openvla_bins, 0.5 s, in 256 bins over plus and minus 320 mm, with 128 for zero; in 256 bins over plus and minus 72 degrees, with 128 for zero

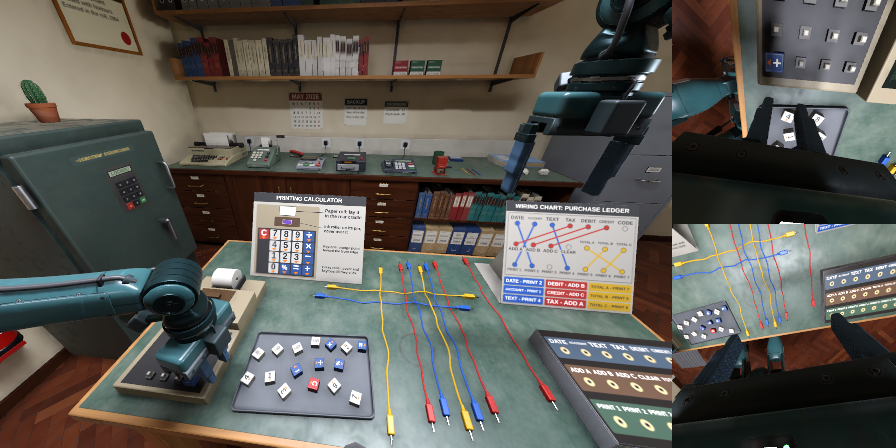R 325 -59 338, 0 86 51, 100 4 -6, 110. L -224 266 420, 0 86 51, 25 -50 83, 27. Base. Camera 1318, 0 -86 -51

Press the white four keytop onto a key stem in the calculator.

128 128 128 128 128 128 255 142 137 136 128 141 136 64 128 128 128
